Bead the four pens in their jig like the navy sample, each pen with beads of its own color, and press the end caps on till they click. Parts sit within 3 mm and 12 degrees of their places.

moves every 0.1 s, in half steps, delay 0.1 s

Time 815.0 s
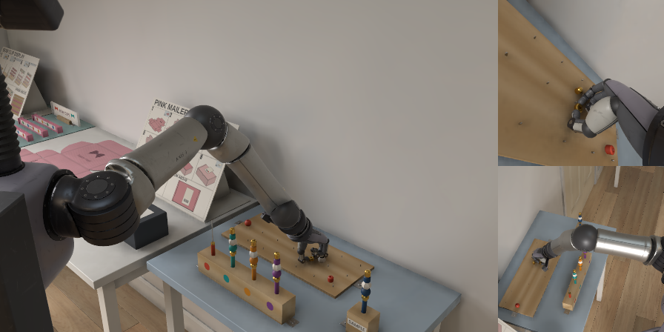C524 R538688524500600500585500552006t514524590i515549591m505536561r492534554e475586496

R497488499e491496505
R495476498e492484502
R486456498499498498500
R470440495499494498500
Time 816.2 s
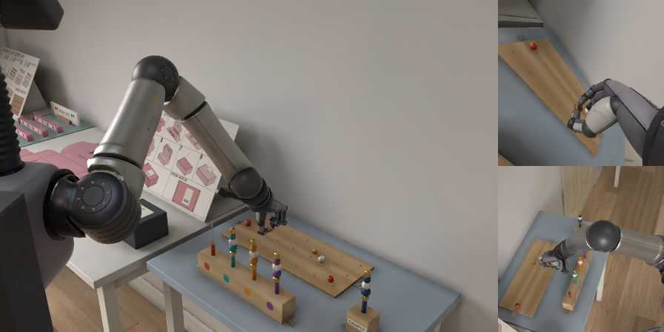C524 R506661519501600500563499578006t514524590i515549592m505536559r492534553e449558492

R367434478499460503500
R370438479499460503500e424430433
R384448480499466503500e443436428
R402460485500472500500e457450437
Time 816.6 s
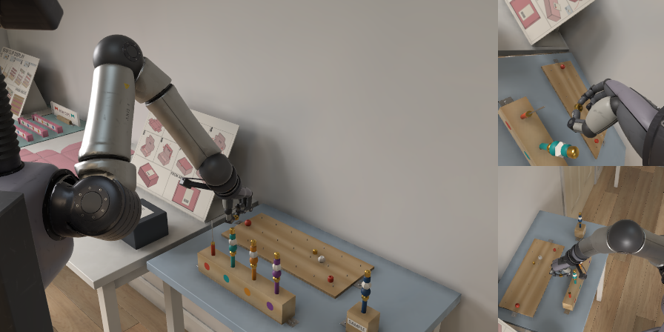C524 R486651516500600500545500589006t514524590i515549592m505536559r492534553e436547483

R429476489e472466454
R453488492e484480472
R476496497e495490485
Re501496493
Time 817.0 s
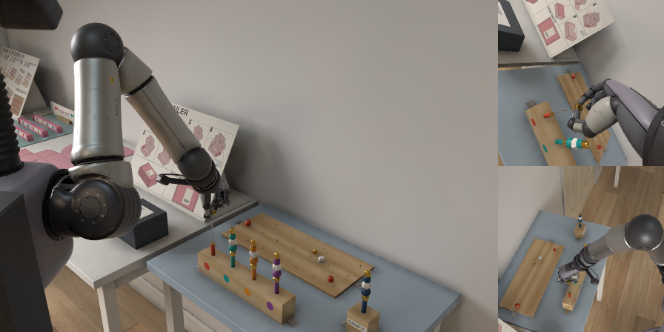C524 R476648514501600500539500592006t514524590i515549592m505536559r492534553e432542477

R496500500
hold
hold
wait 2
R498510501498500501500
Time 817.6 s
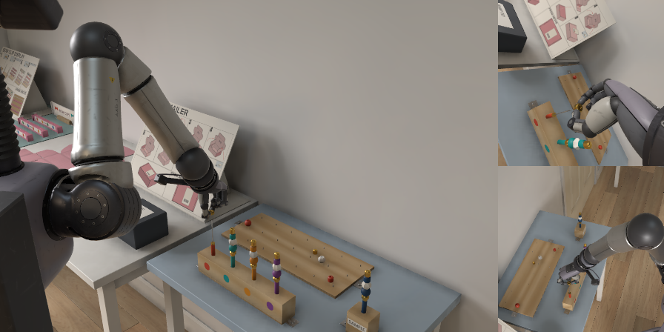C524 R476648514500600500539500592006t514524590i515549592m505536559r492534553e432542477

R498522501e512512519
R496526502e517514520
R498522501e517510516
R498516501
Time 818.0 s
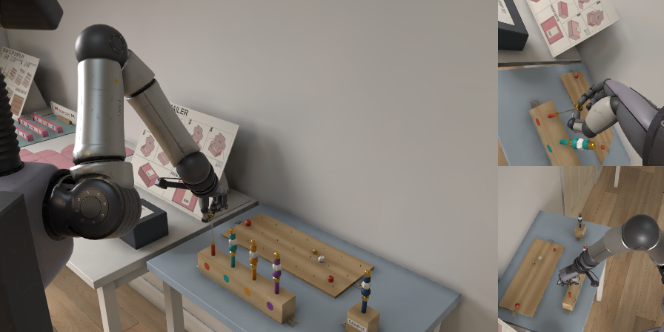C524 R476651514500600499539501592006t514524590i515549592m505536559r492534553e434544479

R499516498
R497534499
R497554499e514544549
R498570501e525554559
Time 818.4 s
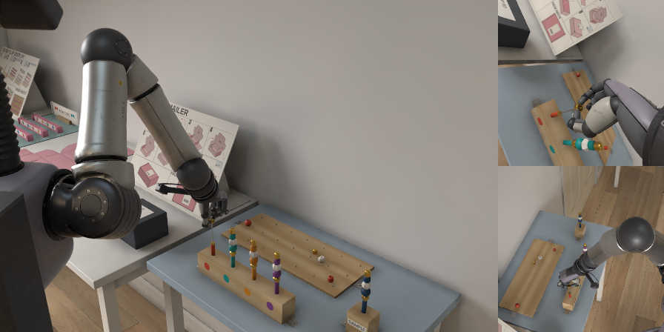C524 R476656514500600499539501592006t514524590i515549592m505536559r492534553e435548484

R500574500e527560558
R499558498e516550546
R499536498e508534529
Re503518514
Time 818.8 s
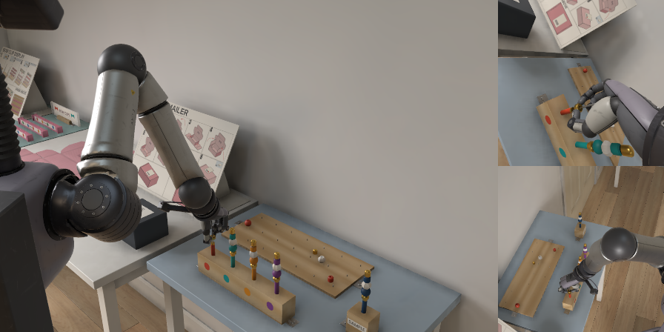C524 R476667514500600499539501592006t514524590i515549592m505536559r492534553e439556492

hold
hold
R497500499
hold
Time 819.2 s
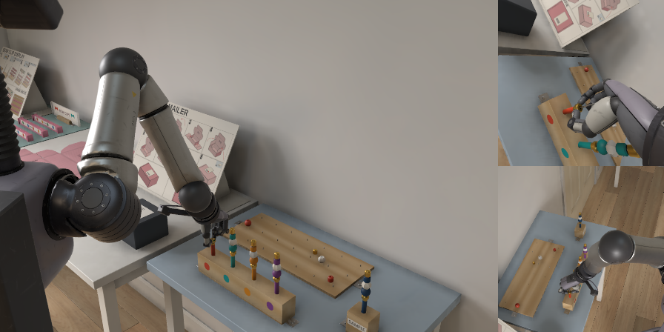C524 R476667514500600499539501592006t514524590i515549592m505536559r492534553e439556493

hold
R497500499i500499500
Ri500499500
Rt500498500i500502500
R500496500t500497500i500503499
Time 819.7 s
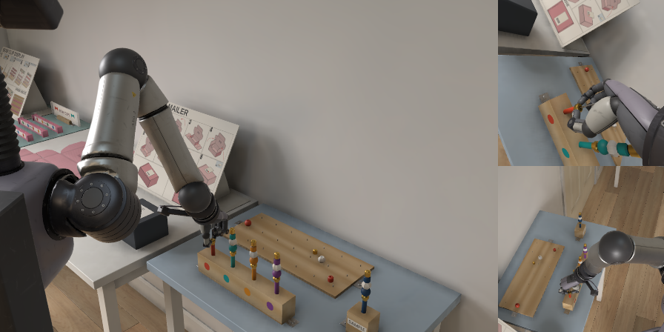C524 R476668514500600499539501592006t514524590i515550592m505536559r492534553e438557493

R500480500t500495501i500504499
R500456500t499492501i499510500m500500501r500500501
R500420504i498511500m500500502
R501394515t499497499r500500502
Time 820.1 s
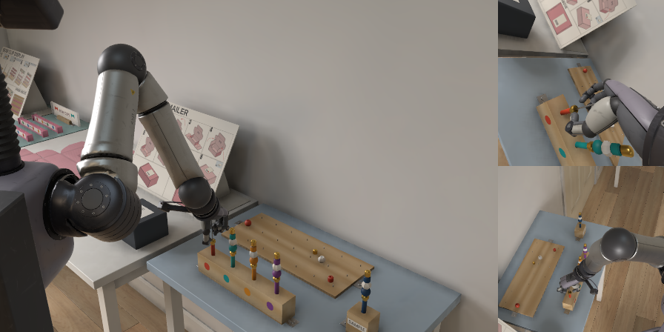C524 R476662515500600499539501592019t514516591i514559592m505536560r492534554e438551488

R509402549t500499499m500500502
R521434586
R531482614
R537520629
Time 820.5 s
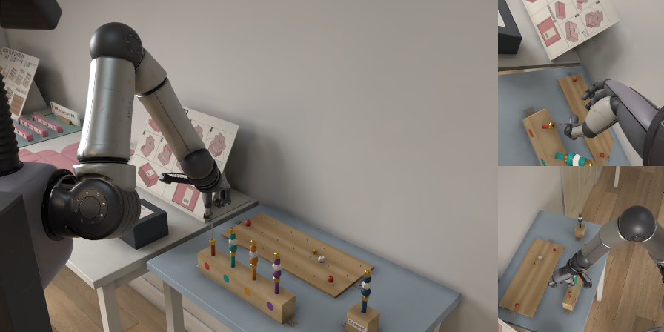C524 R479650525500600499539501592022t514515590i514563591m505536562r492534555e443543478

R538550629
R538564624502500499500
R539576617
R542584613
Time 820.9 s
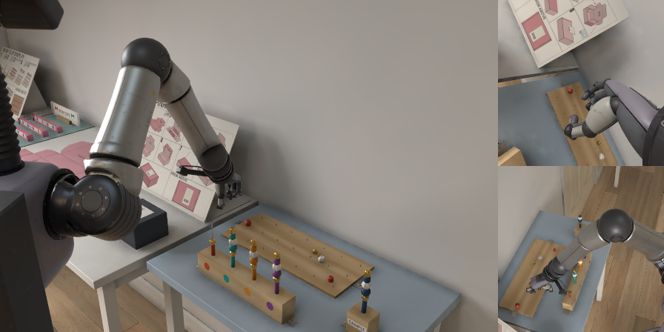C524 R485659546500600499538501592022t514515590i514563591m505536562r492534555e454554489

R544592608
R545594598
R543586577
R539570554
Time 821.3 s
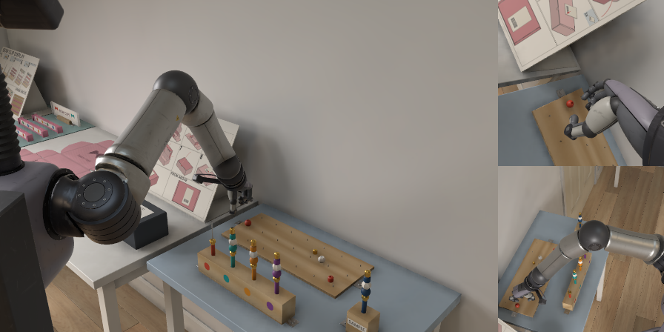C524 R493674563500600499538501592022t514515590i513563591m505536562r492534555e465573497

R528548533
R518530518
R509516509
R504506503
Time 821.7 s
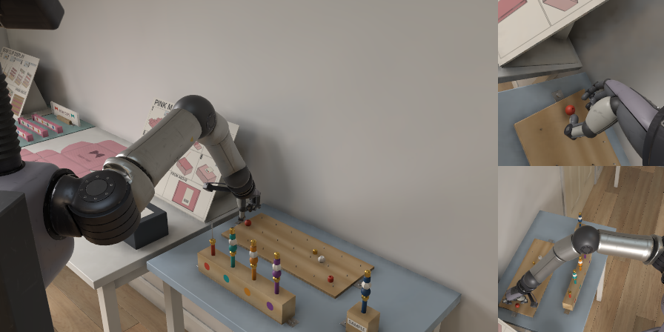C524 R497680567500600499539501592022t514515590i514563591m505536562r492534555e471582497

hold
hold
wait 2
R499522498t500503500i500496500
R499542498t500504500i500495500
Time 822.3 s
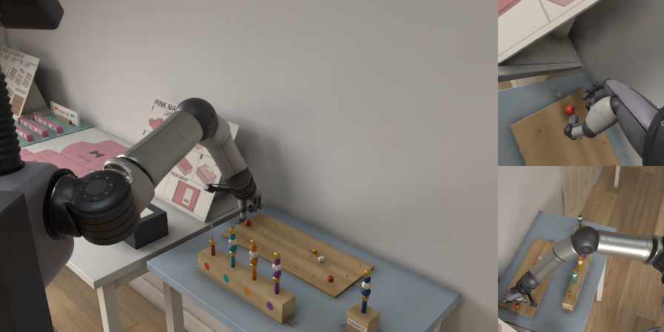C524 R497681567500600500538500592022t514515590i514563591m505536562r492534555e471583498

R499544498
R500528500t500503500i500495500
R499512498i500495500
Rt501502500i501495500
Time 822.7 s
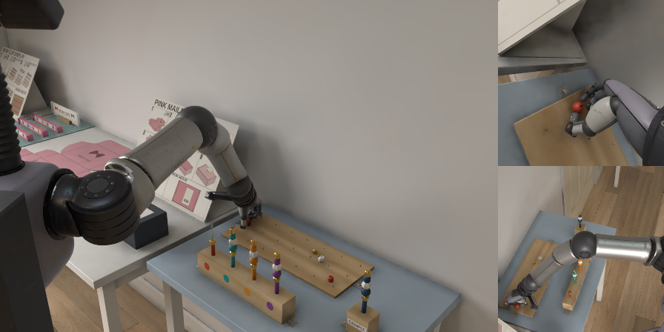C524 R497687567500600500538500592014t514520590i514557591m505536562r492534555e470588499

Rt501503500i501495500
Rt501504500i501495500
Rt500504500i500495500
Rt500504500i499500500
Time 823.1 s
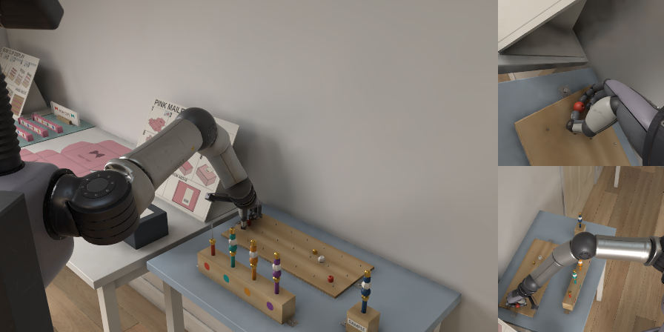C524 R497688567500600500538500592008t515523590i515551592m505536562r492534555e470589499

Rt500500499i500499499m500501499r500500499
R497496499m500501498r500500498
R497488499m500500498
R496474497t500501500i501497499m500500498
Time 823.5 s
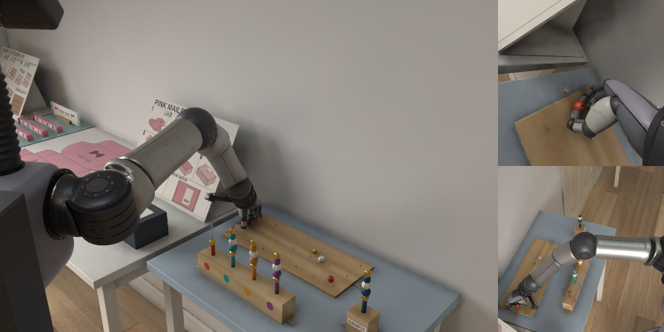C524 R497687567500600500538500592008t515523590i515551592m505537561r492534554e470588499

R494456488r500500499
R489438474
R477426451500498500500
R467418427e443394484
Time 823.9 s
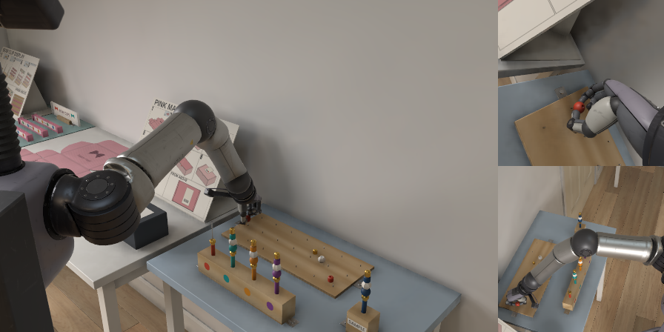C524 R496681565500600500538500592008t515523590i516551591m505537559r492534553e468579498

R462416407
R459418397
R459422393500502500500
R457426389
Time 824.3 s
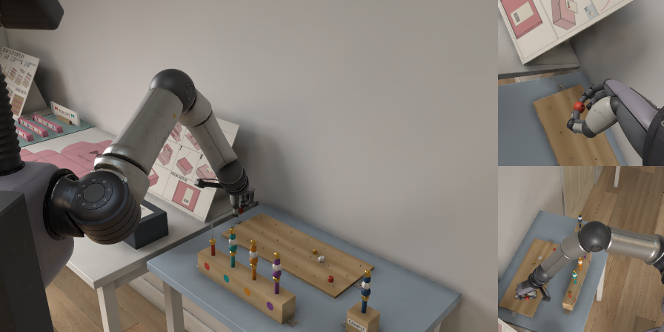C524 R490668551500600500537500593008t515523590i516551591m505537559r492534553e456562494

R456428388
R455430388
R454434387
R453438389e449432425
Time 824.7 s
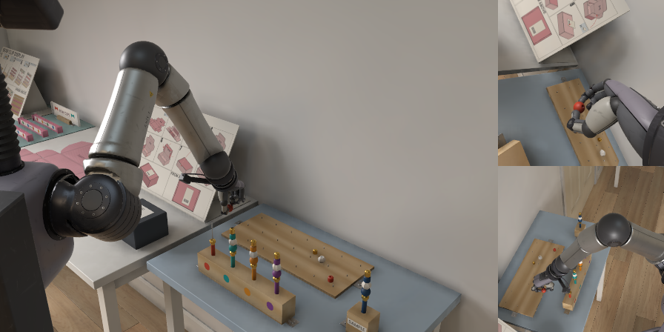C524 R484656533500600501538499592008t515523590i516551591m505537559r492534553e446548484

R458448400e453444430
R464460415
R474476439
R482488460
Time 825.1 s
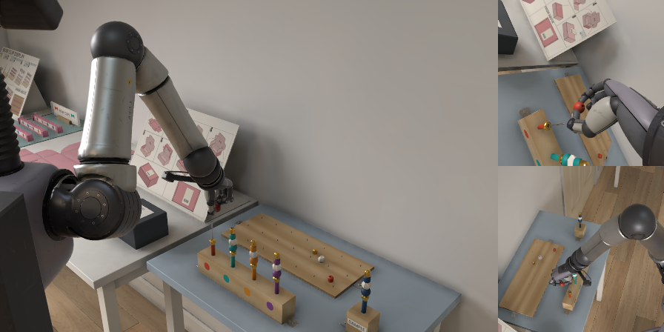C524 R478648518500600501538499592008t515523590i516551591m505537559r492534553e439540474

R489496479
hold
hold
hold
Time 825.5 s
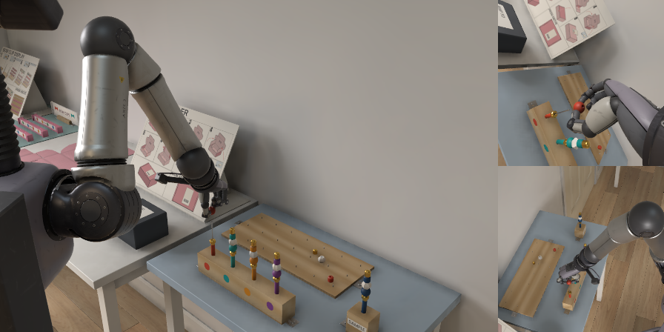C524 R476647514500600500538500592008t515523590i516551591m505537559r492534553e438539472

hold
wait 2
R496512502
R497522504497500499500
R497526504
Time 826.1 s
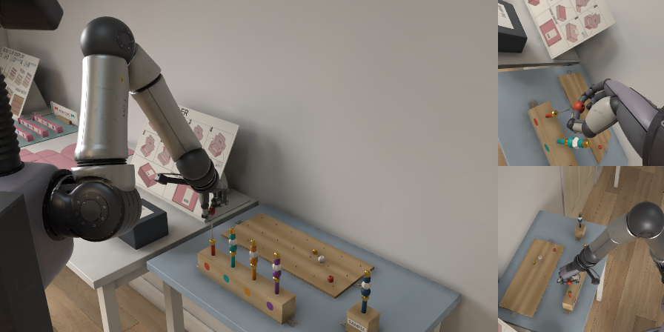C524 R476649514500600500538500592008t515523590i516551591m505537559r492534553e438540474

R498520501
R498516501
R497516499
R497530499
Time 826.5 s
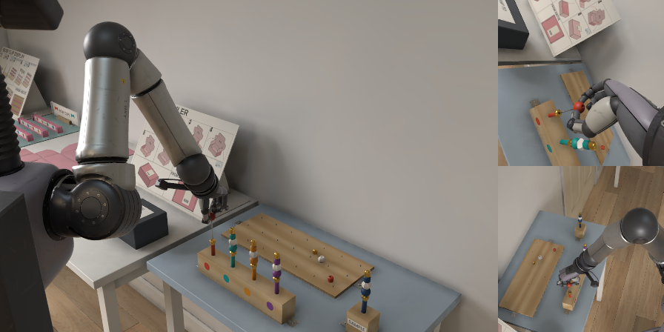C524 R476652514500600499538501592008t515523590i516551591m505537559r492534553e438543478

R498546501
R500560500
R500564500
R499550498
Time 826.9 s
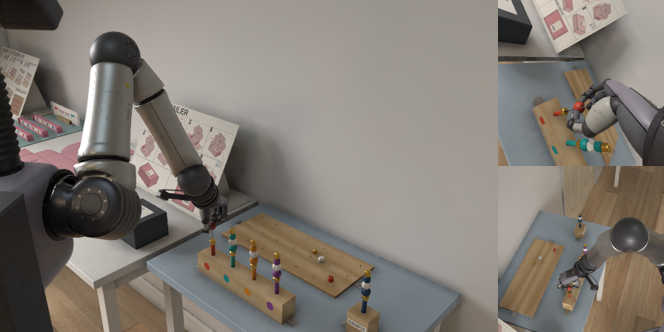C524 R476660514500600499538501592008t515523590i516551591m505537559r492534553e438550487

R497532499
R497514499
hold
hold
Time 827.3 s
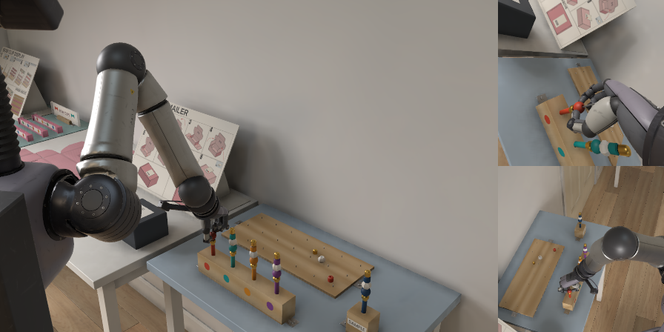C524 R476665514500600499538501592008t515523590i516551591m505537559r492534553e438554490

hold
R497500499i500499500
R497502499
Rt500499500i500501500
R497496499t500497500i500502499
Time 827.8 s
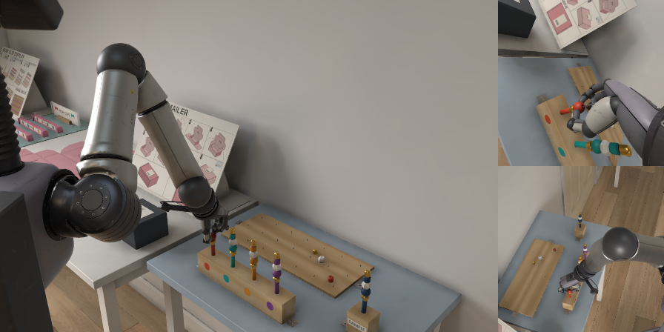C524 R476665514500600499538501592008t515524590i515551592m505537559r492534553e438554491

R499478498t500496500i500503499
R502456499t499495500i499504500
R511424499t499493500i499510500m500500501r500500501e506434432
R524402499t499496500i498509500m500500502r500500502e524418402
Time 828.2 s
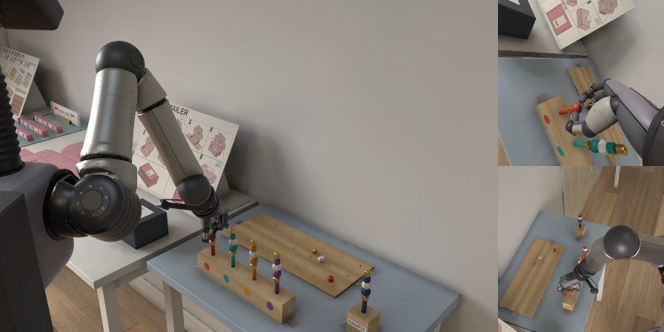C524 R476661514500600499538501592015t514518590i515555591m505537559r492534553e438549486

R560410499500498500500m500500503e564430400
R594440499501496502500
R622480501r500500501
R634512504500496500500
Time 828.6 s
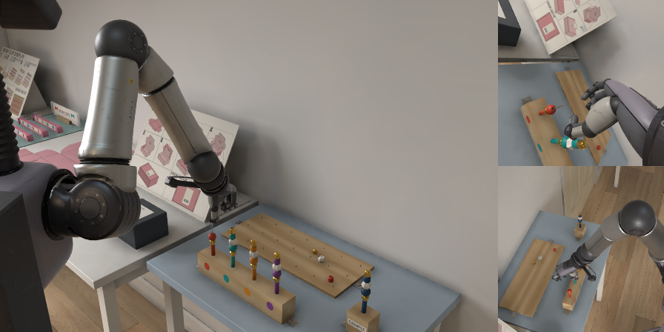C524 R486648514500600499537501593022t513515590i514563591m505537562r492534555e452540471

R634534504
R630548504501496497500e621558495
R626558505e611570502
R624564506e602580506
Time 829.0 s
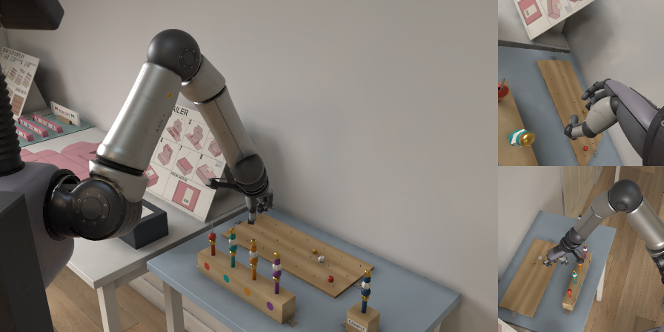C524 R508654515499600499535501594022t513515590i514563591m505537562r492534555e473548469

R620570511502498499500e593590511
R616576513
R610580518
R603584522
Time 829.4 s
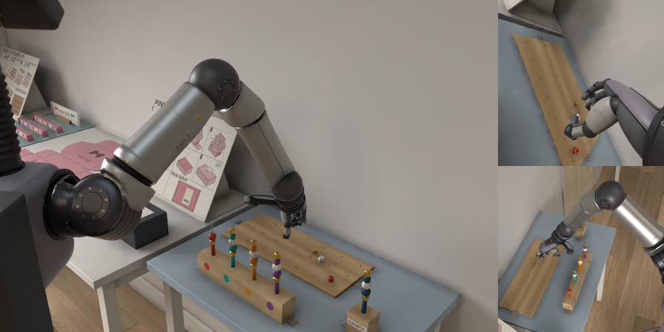C524 R528666517499600500534500594022t513515590i514563591m505537562r492534555e487564472

R585576522
R565564521
R539544516
R522528511
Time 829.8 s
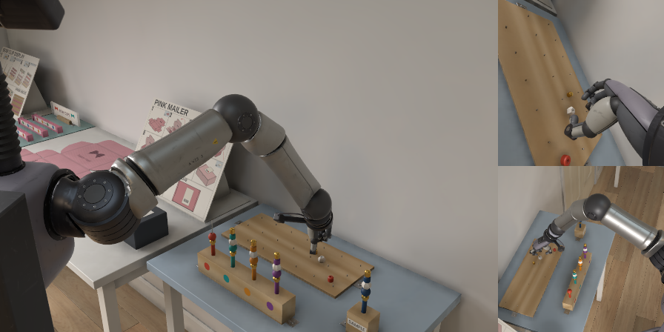C524 R542678521500600500534500594022t513515590i514563591m505537562r492534555e492579477

R510514506
hold
R499500503500498500500
hold
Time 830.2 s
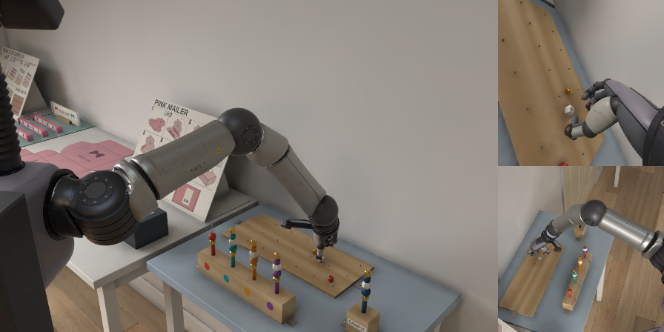C524 R544681522500600500534500594022t513515590i514563591m505537562r492534555e493582478

hold
hold
hold
R499522498t501505500i501495500
R499544498
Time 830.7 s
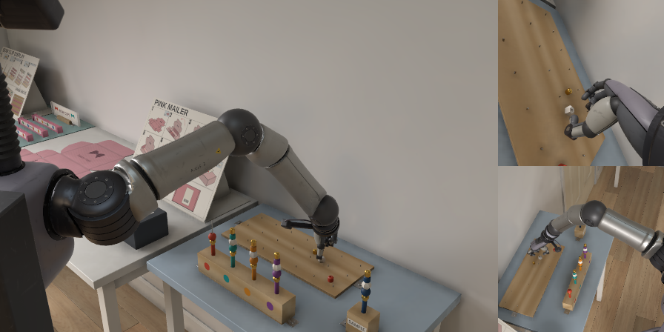C524 R544681522500600500533500594022t513515590i514563591m505537562r492534555e493583478

R501546497i501495500
R500532500t500502500i500495500
Rt500502500i500495500
Rt500502500i500495500
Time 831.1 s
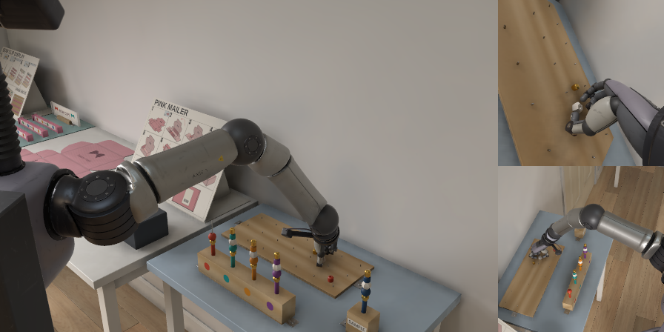C524 R544688522499600500533500594013t514520590i514556591m505537562r492534555e494588478

Rt500503500i500495500
Rt500503500i500495500
Rt500504500i500495500
Rt500499500i500499500
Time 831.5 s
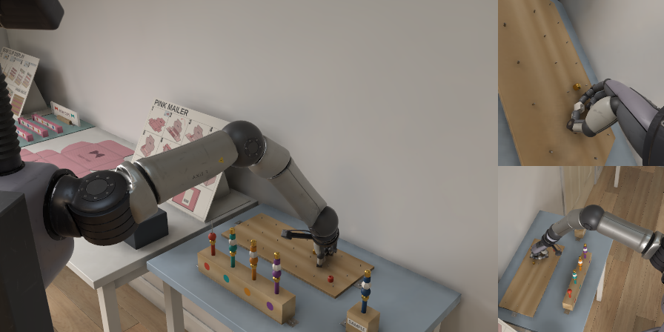C524 R544688522500600500533500594008t514523591i515551592m505537562r492534555e494589478

Rt500500499i500499499m500500499r500500499
R497496499m500500498r500500498
R497488499t500503499i500498499
R496474497m500500498
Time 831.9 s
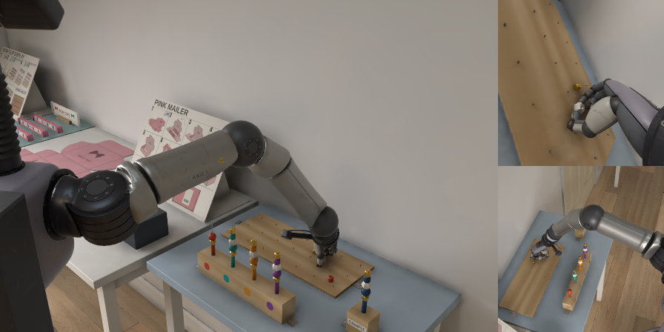C524 R544688522500600500533500594008t514523590i515550591m505537561r492534554e494588478

R485456497r500501499e496456488
R469440496502502499500
R443430493t500501500
R417426491
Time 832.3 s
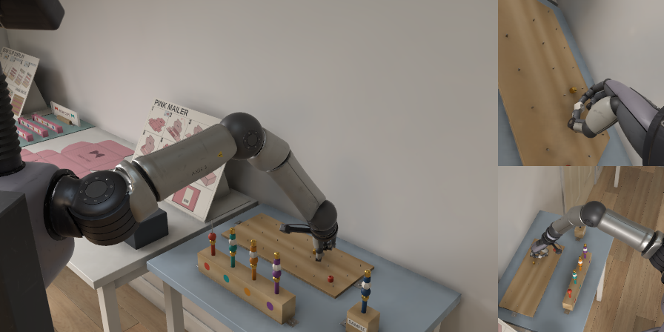C524 R541681522500600500533500594007t514525590i515551592m505537560r492535553e493579476

R397426487500502500500
R387428486
R382432484498502501500
R382434484498502501500
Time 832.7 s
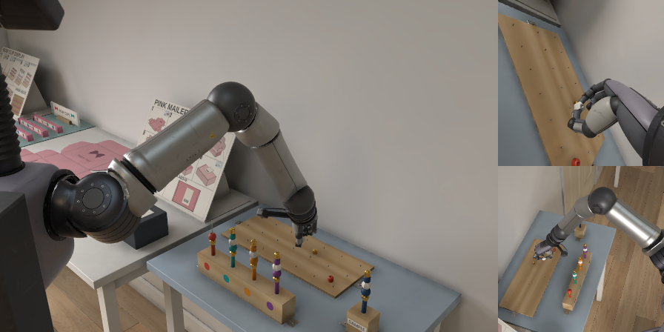C524 R526669520500600501535499594007t514524591i515551592m505537559r492535553e486562471

R380438485498504501500
R380440485
R379442483
R379444483500502500500
